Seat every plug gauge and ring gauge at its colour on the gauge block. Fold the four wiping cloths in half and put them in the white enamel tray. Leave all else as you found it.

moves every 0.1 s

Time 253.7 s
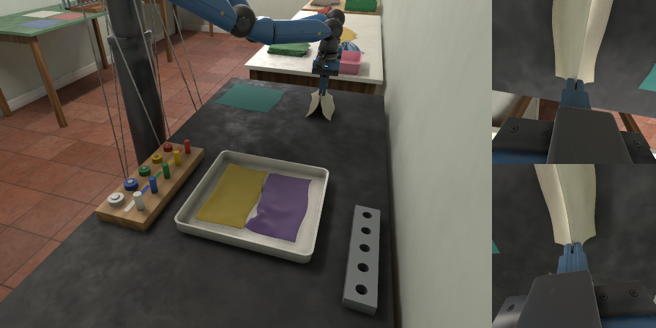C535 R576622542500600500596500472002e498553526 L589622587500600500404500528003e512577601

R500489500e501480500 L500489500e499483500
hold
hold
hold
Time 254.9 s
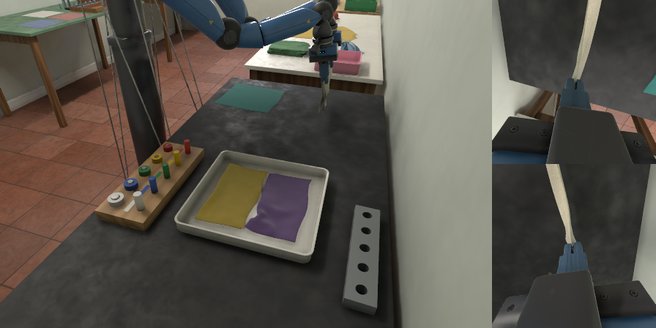C535 R575608535519598494593480470002e487565523 L589608579519598494407520530003e505577600

R493492465499501498500 L494493466
R492497462500500498500 L492497463500500499500
R491499462 L491498462499500499500
R491499463499500499500 L491498463499500498500
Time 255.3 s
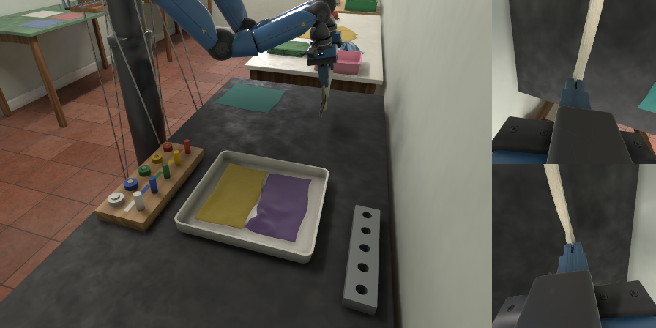C535 R572606519522597494593477470002e482570515 L586606562522597493407523530003e503577594

R490498463498500499500 L490498464
R490498463499500498500 L490499464500500499500
R491499463 L491499463499500499500
R492499463499500499500 L491499463499500498500
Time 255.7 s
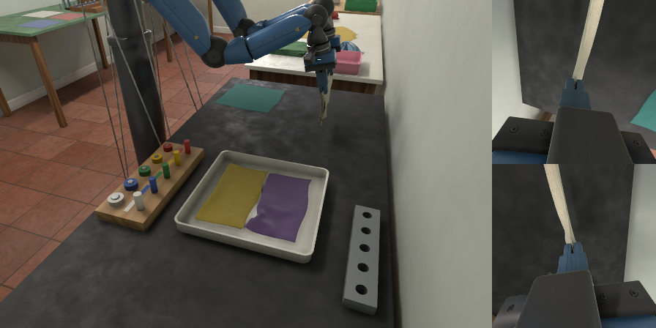C535 R568606502524597493592475470002e478574508 L582606546524597492408525530003e502576587

R491499463499500499500 L491499463
R491499463499500499500 L491499463
R491499463499501498500 L491498463499500499500
R491499464 L490498464499500498500
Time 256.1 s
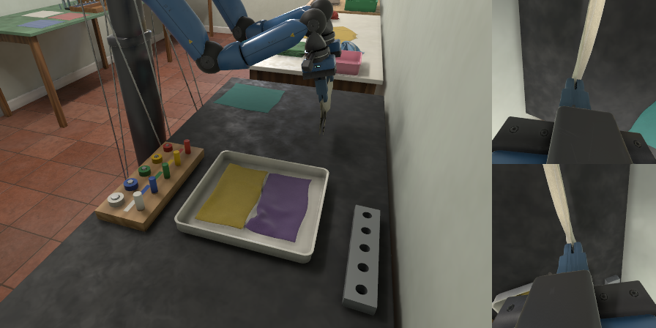C535 R564606486526596492592473470002e475576502 L578605529526596492408527529003e501573579

R491498464499500499500 L490498464
R491498463499500499500 L491498463499500498500
R491499463499500498500 L491499463
R491499464 L491499464
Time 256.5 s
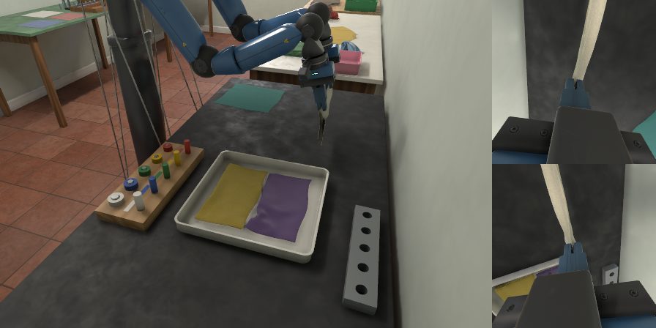C535 R560605469528596491591471470002e472577495 L574605513528596491409529529003e501569570

R491499466499500499500 L491498467500501499500
R492499470 L492498471499501498500
R494499478500500499500 L495499477
R496499485 L496499484
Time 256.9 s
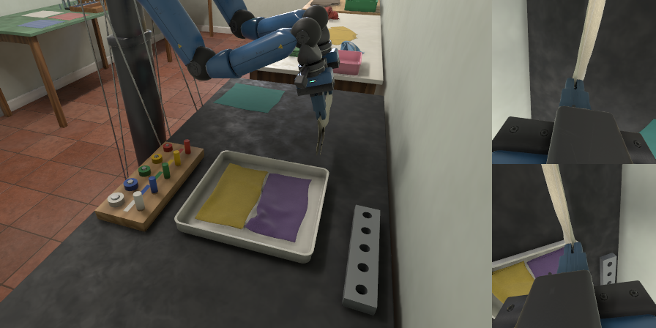C535 R557605456529595491591470471002e471577490 L571605500530595490410531530003e500564563

R498499492 L498499492
hold
hold
hold
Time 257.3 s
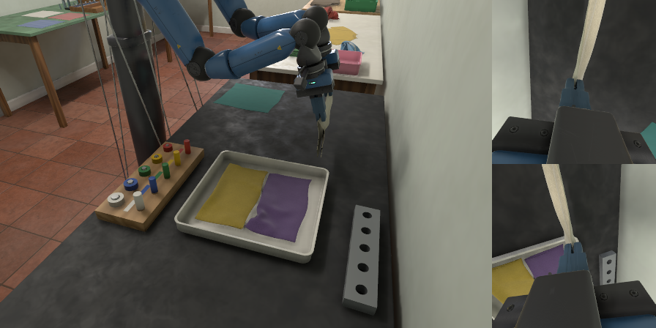C535 R556605454529595490591469471002e470577489 L571605498530595490410531530003e500563562

B500498500
B500491500
B500482500
B500473500
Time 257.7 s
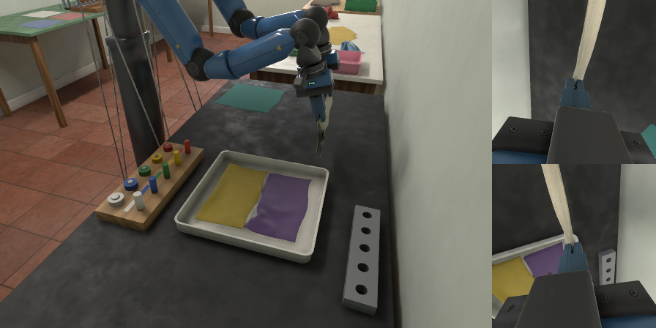C535 R556604452529595490591469471002e469577485 L570605495529595489410531529003e499563558

B500465500
B500457500
B500451499
B500447499
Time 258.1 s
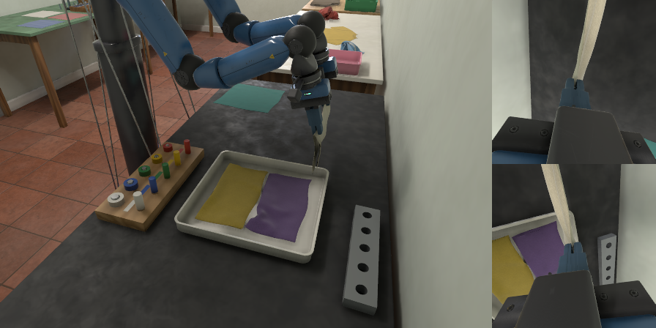C535 R550605433529595490591469471002e464577468 L564605477529595490410531530003e494563541

B500445500
B500445500
B500445500
B500447500
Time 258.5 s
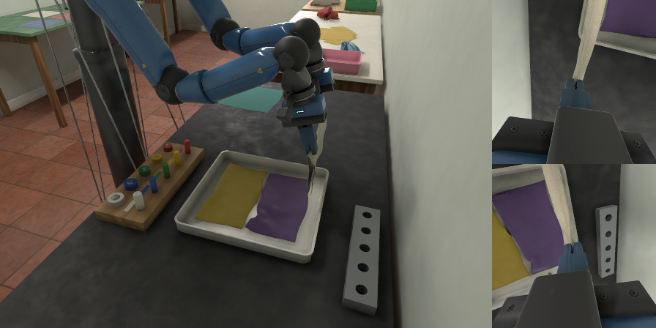C535 R543605412529595490590469470002e456577444 L557605456530595490410531530003e486563517

B500451499
B500457499
B500464500
B500471500
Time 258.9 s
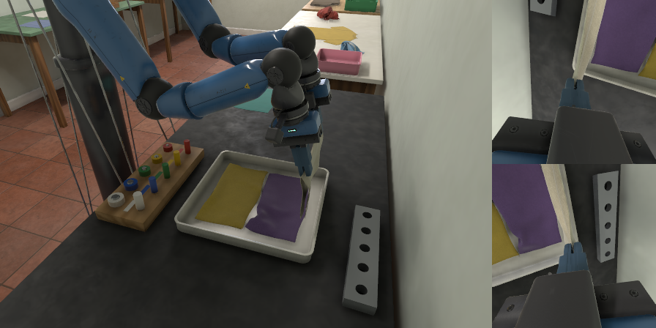C535 R536605390529595491590469470002e450577426 L550605434530595490410531530003e480563499

B500480500
B500490500
hold
hold
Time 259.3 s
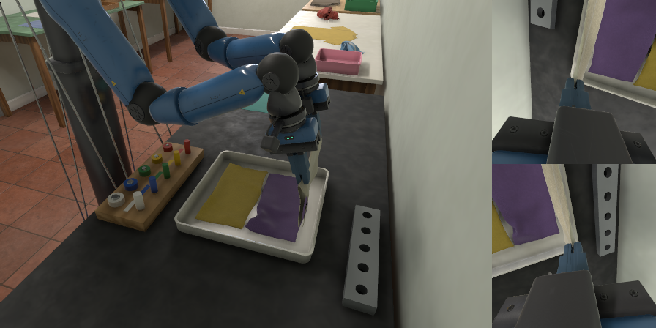C535 R534605385529595491590469470002e448577420 L548605428530595490410531530003e478563493

hold
hold
hold
hold
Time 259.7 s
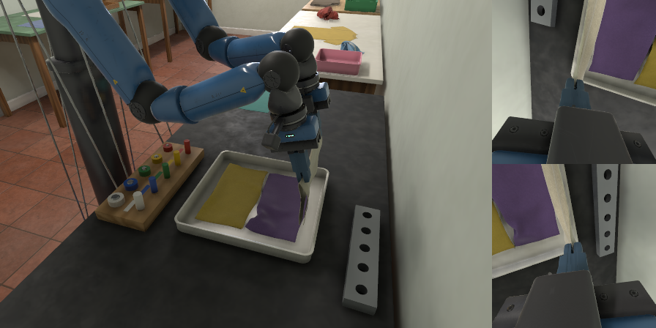C535 R534605386529595490590469470002e448577421 L549605429530595490410531530003e478563493

hold
hold
hold
R501503500 L500503500
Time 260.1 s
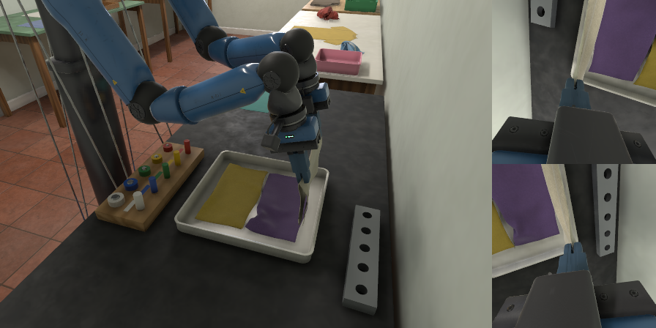C535 R534605385529595490590469470002e448577420 L549605429530595490410531530003e478563493

R501507499 L501507499
R501510499 L502510499
R502512499 L502512499500499500500
R502513499 L501513500
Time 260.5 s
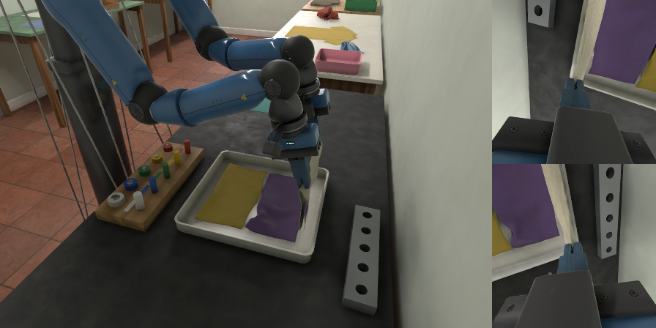C535 R535609385529595490590469470002e448577421 L549609429529595490410531529003e479563493

R499513500 L499513500
R496512501499499499500 L496512501
R494511502 L494511502
R493510502500500499500 L492511502500500499500
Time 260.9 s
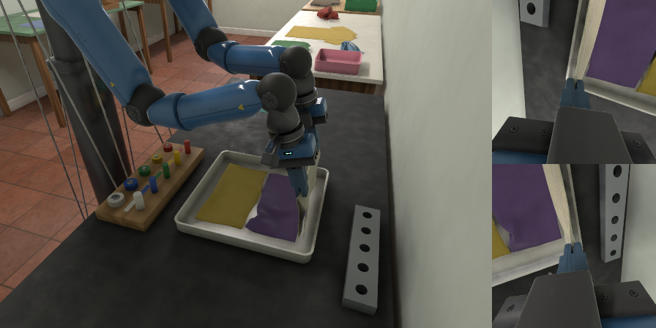C535 R534615385530595490591469471002e445579422 L548615429529595490410531529003e477565494

R491510503500500499500 L491510503
R491510503499500498500 L491509503499500498500
R491510503499500498500 L491510504499500498500
R491510504499500498500 L491510504499500498500
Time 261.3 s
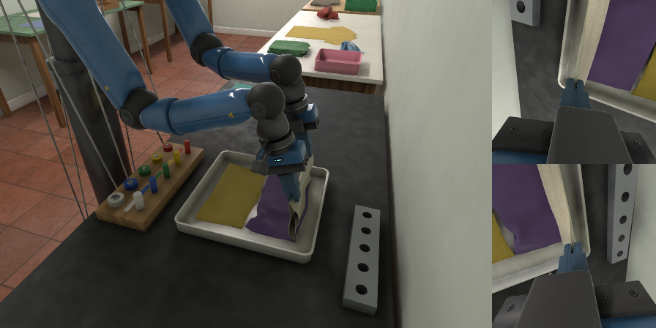C535 R530619386532594489590467471002e440582424 L544619430532594489410533529003e473569497

R491509503499500497500 L491510503499500498500
R491510503499500497500 L491511503499500497500
R491510503500500497500 L491510502499500497500
R491510503500500498500 L491510503500500498500
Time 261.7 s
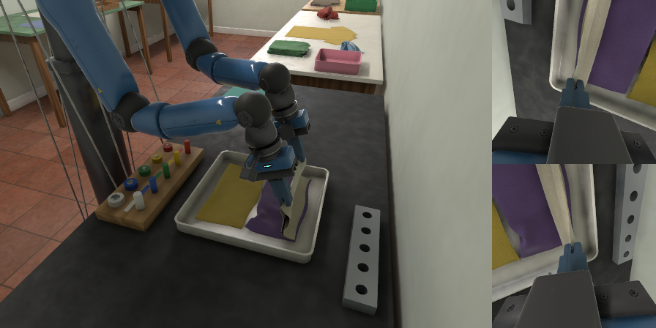C535 R526624388535593488588463472002e434586426 L540624431535593488412537528003e469574500

R491509503499500498500 L491509503499500497500
R491510503499500497500 L491510503499500497500
R491510503499500497500 L491510504499500498500
R491509503499500497500 L491510503499500497500
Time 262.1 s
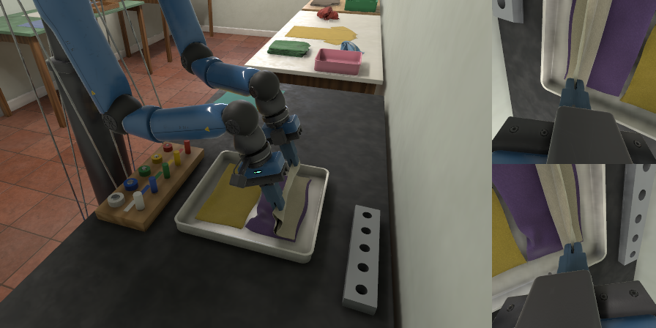C535 R522628389539591487587459472002e427588429 L536628433539591487413541528003e464578503

R491510503499500497500 L491510503499500497500
R491511503499500497500 L491510503499500497500
R491510502499500497500 L492510503499500497500
R491510503499500497500 L491510503
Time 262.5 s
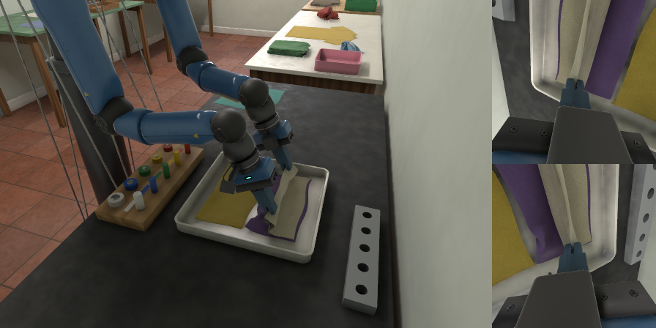C535 R518633390543589486585455473002e421590431 L532633434543589486415545527003e460581507

R491510503499500497500 L491510502499500498500
R491510503499500497500 L491511503499500497500
R491510503499500498500 L491510504499500497500
R490509503499500498500 L490509504499500498500
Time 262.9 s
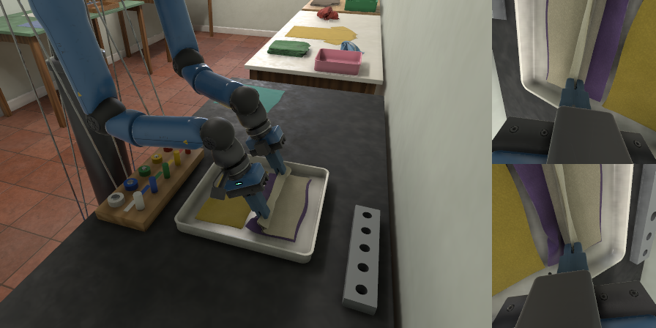C535 R514638392546587485583451474002e415592434 L528638435546587485417549527003e456584510

R490508504 L490508503500500498500
R490507504 L490507503500500499500
R491505503 L491505503
R493504502 L492504503
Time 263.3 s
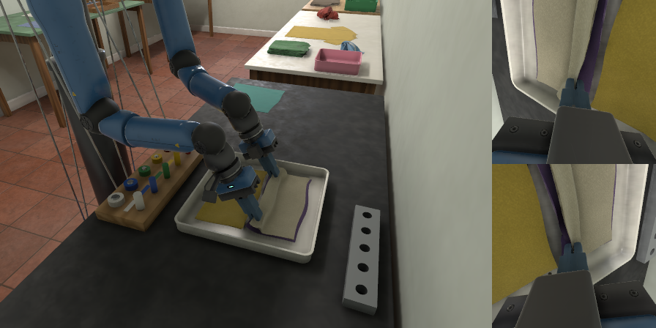C535 R510641393547587484583450474002e410593436 L524641437547587484418550526003e453586513

R495503502 L495503502
L498501500
L499500500
hold
hold
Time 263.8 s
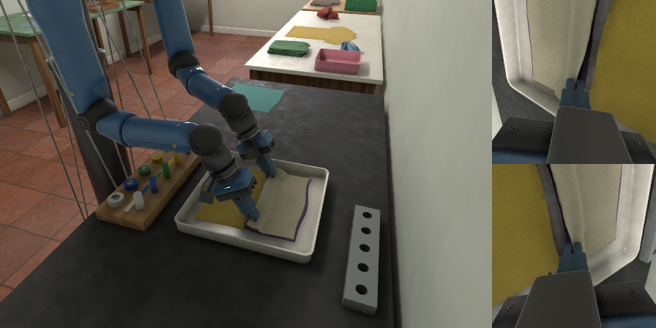C535 R509642393547587484583450474002e409593437 L523642437547587484418550527003e452586514

hold
L500500500
R499500499 L500500499
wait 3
R500499500500500500518 L500499500500500500517
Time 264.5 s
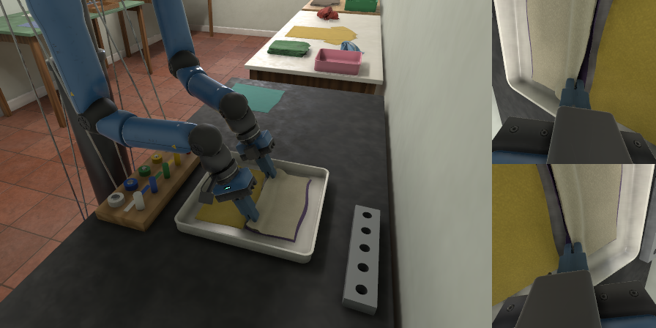C535 R508642393547587485583450474002e409593437 L523642437547587484418550527003e452586514

hold
hold
hold
hold
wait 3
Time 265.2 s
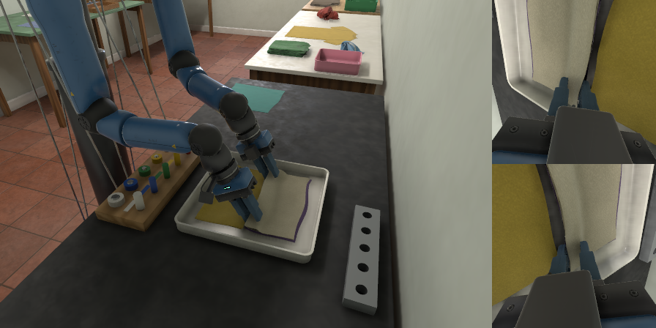C535 R508642393547587484583450474020e409593437 L523642437547587484418550527020e452586514

R497498501 L497498501500500500503
R494495502500500500504 L495496502500500500505
R493493503 L493493503
R492491503500500500507 L491491503
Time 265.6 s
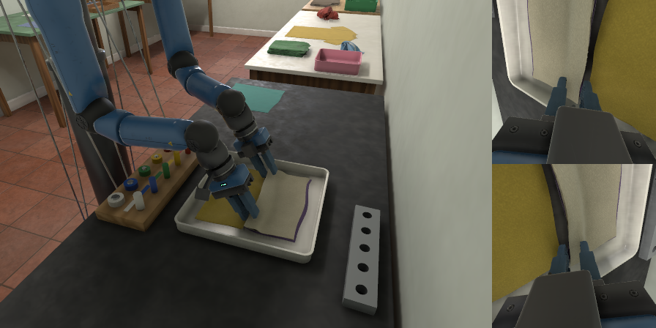C535 R506639394547587485583450474024e407593438 L520639438547587484418550527025e451587515

R491490503 L491490503
R491489503 L491490503500500500505
R491489502 L491490502
R492490502500500500503 L492490503
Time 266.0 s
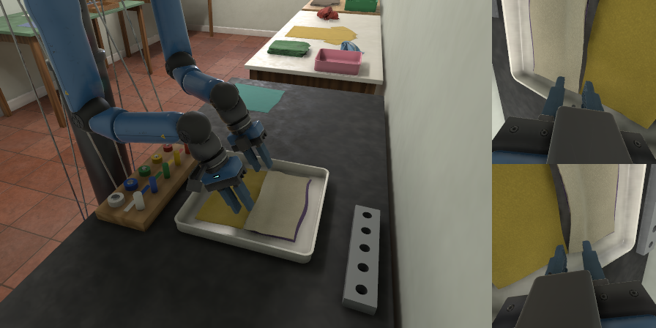C535 R502635395547587484583450474030e403593439 L516635439547587484418550527030e449588517

R494493502 L495491502
R496495501 L496495501
L498498500
R500499500
hold
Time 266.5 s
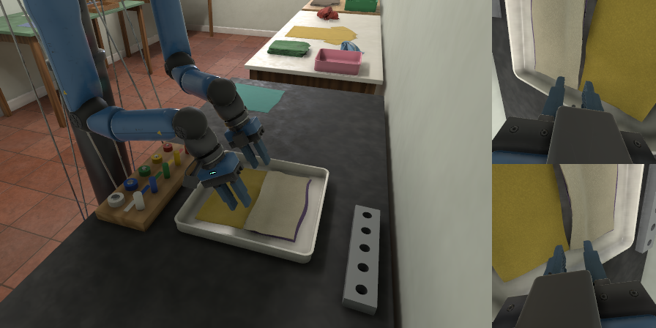C535 R501633396547587485583450474030e402593440 L515633439547587484418550527030e448588518

hold
R499492505 L498492505
R497484511 L497484511500500500503
R496483519500500501500 L497483519501500501500
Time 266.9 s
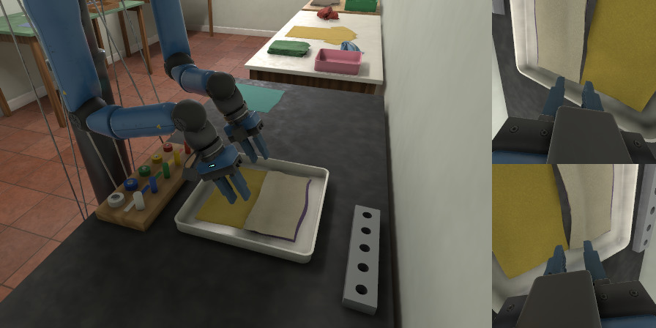C535 R500628399547587484583450474030e401593440 L514629442547587484417550527030e447589520

R497486528501500503504 L497486526501500503505
R498490538502500504500 L498490537501500504500
R498494546502500505507 L498494545502500505500
R498497547502500505500 L498497546502500505500
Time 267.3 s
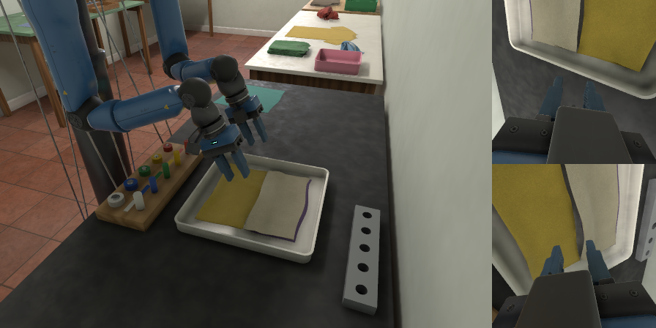C535 R499625416541590486586456473037e399593441 L513625459541590486414544528035e443592529

R499498544502500505500 L498498544502500505505
R498498543502500506500 L498498542503500505500
R498498542502500506505 L499498541503499506503
R499499543503500505500 L499499542502499506500
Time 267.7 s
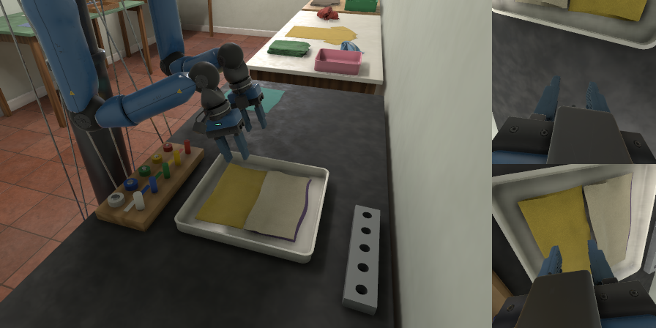C535 R498624435534593488589464471042e401593441 L512624478533594489411535529043e439593538

R499499543503500505503 L498499543502500505500
R497499543502500506500 L497499542502500505500
R495500543502500506500 L497499542502500505503
R494502542503500506500 L496501542503500506500
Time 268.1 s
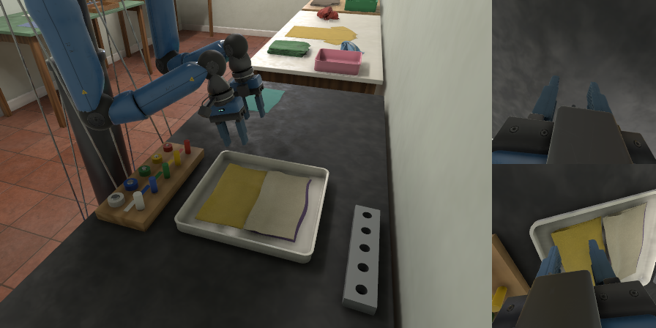C535 R496624455526596491591473470045e407593442 L511624497526596491409527530046e433593544

R492504541503501507500 L494504541503501507500
R490505541503502507500 L492506540503502507500
R488507541504502508500 L490507541504502507500
R486508540504502508500 L489508541504502507500
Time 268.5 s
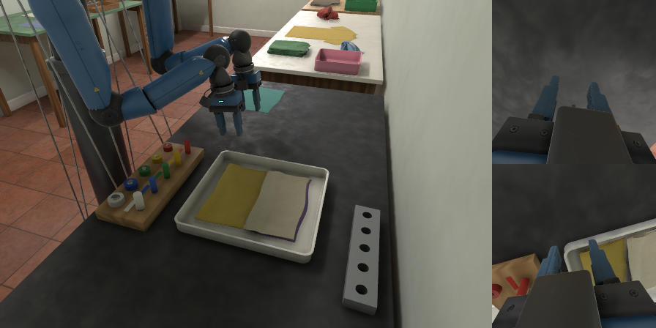C535 R492626471516599494593483467045e412592446 L507626513516599494407517533046e428593546

R485508541503502507500 L489508541503502508500
R485509545503502507500 L489510544503502508500
R485511546504502508500 L488512546504502507500
R487511536503502507500 L490512537504502506500
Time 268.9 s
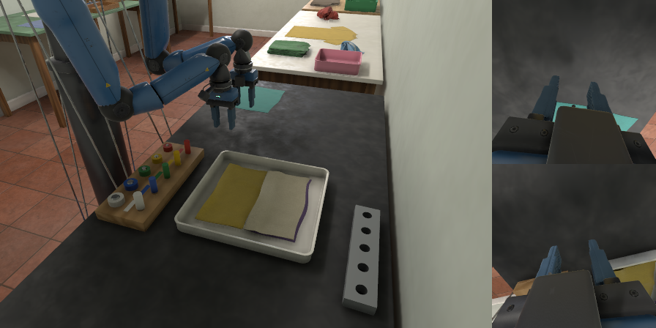C535 R484631492503600498593496463045e416591451 L501631535503600498407504537046e423593545

R490511524502502505500 L492511525503502505500
R493511515 L494511515
R496511509 L496511508
R498507504 L498507504
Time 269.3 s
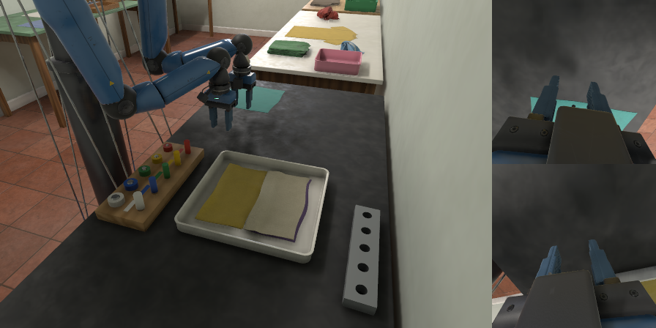C535 R482636498500600499592499461045e417591453 L499636541500600500408500538046e421593544

hold
hold
hold
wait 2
B500504500
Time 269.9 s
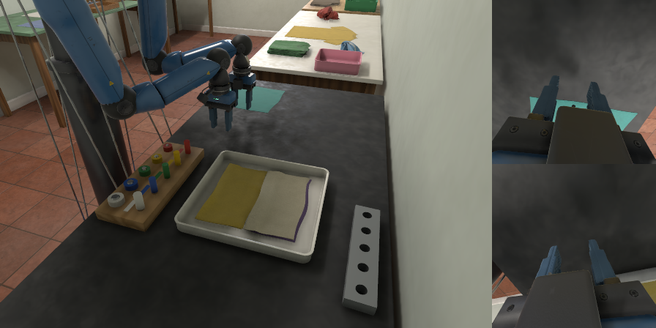C535 R482636498500600499592499461045e417591453 L499636541500600500408500538046e421593544

B499511500
L500500501 B499519500
B499527501
B498534501
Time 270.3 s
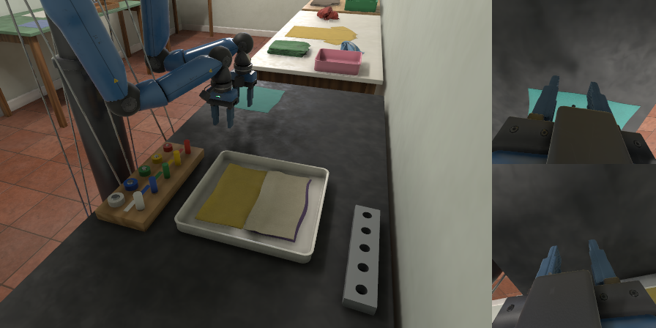C535 R484636505501600500592499462045e419591461 L501636548500600501408500538046e423593552

B498540501
B498545501
B497548501
B497550500
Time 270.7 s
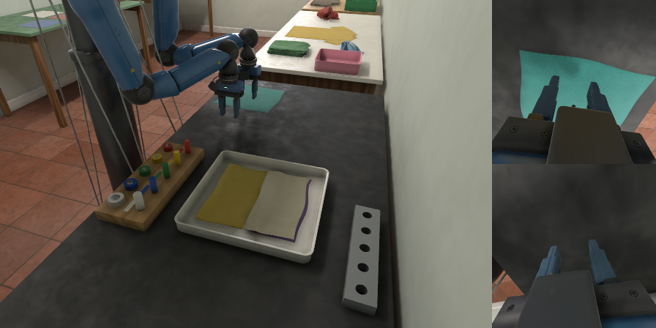C535 R489636525500600499592499462045e424591480 L506636567500600500407500538046e427593571

B497552501
B497552501
B498550501
B498547501
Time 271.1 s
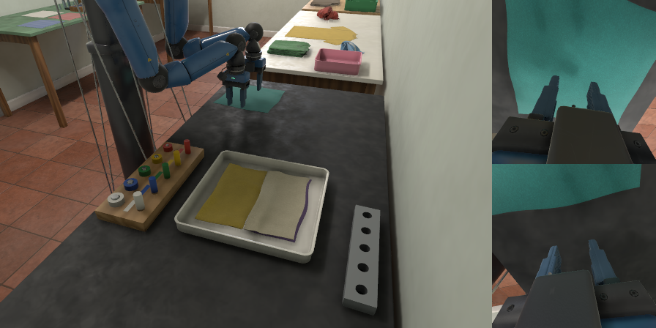C535 R494636548500600499593499462045e430591502 L511636590500600500407500538046e433593593

B498543501
B498538500
B498532500
B498525501
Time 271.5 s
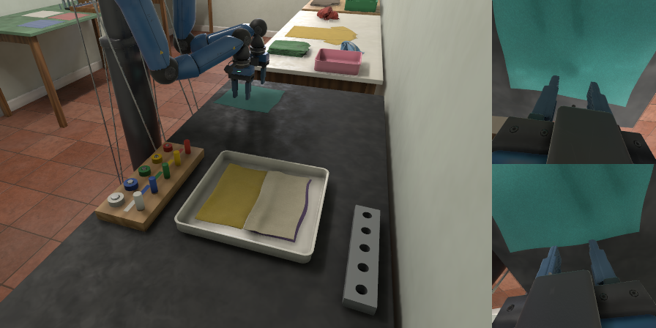C535 R499636564500600499593499462045e435591518 L516636607500600500407500538046e437593609

B499518501
B500510500
hold
hold
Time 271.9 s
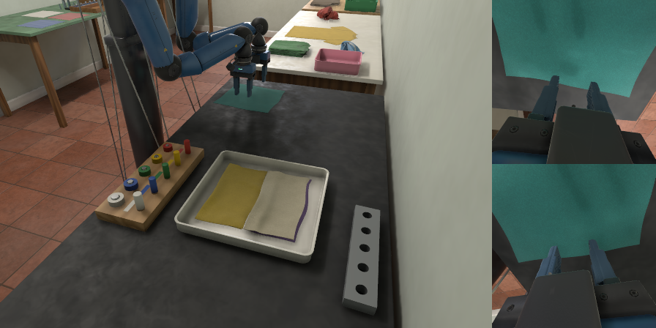C535 R500636570500600499593499462045e436591524 L517636612500600500407500537046e438593614

hold
hold
hold
hold
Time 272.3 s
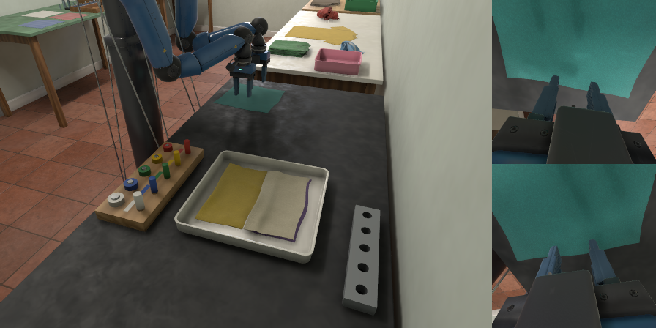C535 R500636569500600499593499462045e436591523 L517636612500600500407500537046e438593614

hold
hold
hold
R500503499 L500502499
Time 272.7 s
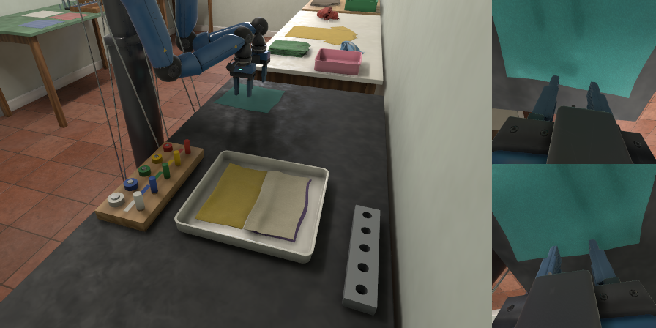C535 R500636569500600499593499462045e436591523 L517636612500600500407500537046e438593614

R500506499 L500506499
R499509498 L501509498
R499511497 L501511497
R500512497 L501512496500501500500
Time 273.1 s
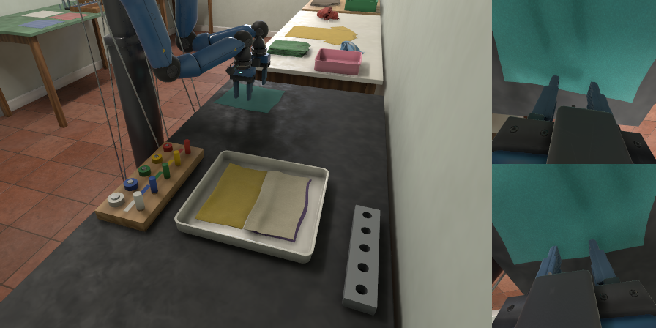C535 R500640568500600499593499462045e435591523 L517640611500600500407500537046e438592615

R500512498501500500500 L500512497
R499512498 L500512498
R499511499 L500512499
R500509500 L500509500
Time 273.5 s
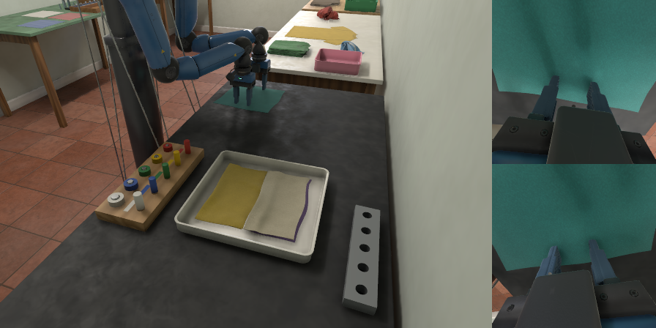C535 R500645567500600500593500462045e434591522 L517645610500600500408500538046e438592615

R500506500 L500506500
hold
R500502500
hold
hold
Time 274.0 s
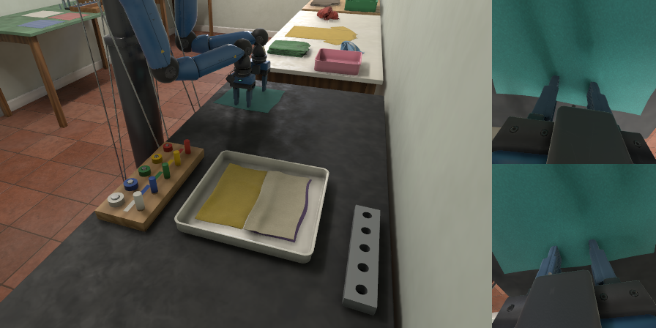C535 R500646567500600500593500462045e434591522 L518646610500600500408500538046e438592615

R500502500500500500493 L500502500500500500493
hold
hold
R500502500500500500504
hold
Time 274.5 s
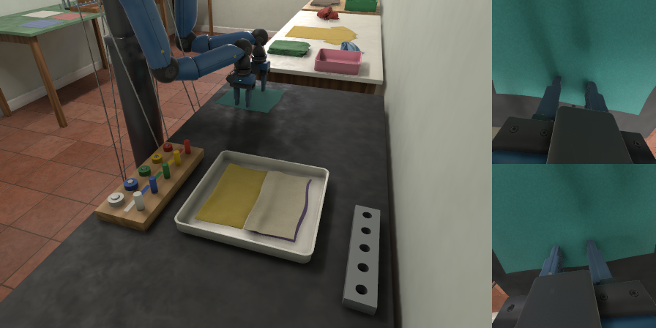C535 R500646567500600500593500462039e434591522 L517646610500600501408500538039e438592615

hold
R501502500500500500493 L500502500500500500493
hold
hold
